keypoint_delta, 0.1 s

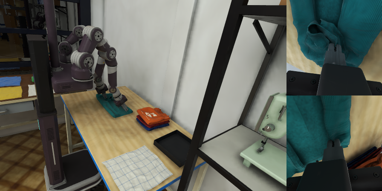R -67 684 1203, 50 85 16, 67 -49 56, 3. L -275 671 1377, 23 91 35, -81 38 -44, 3. Base. Camera 711, 5 41 91, 99 -11 0

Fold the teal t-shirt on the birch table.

R498500498496502497502498502 L497502499504498501497501497 B500500500
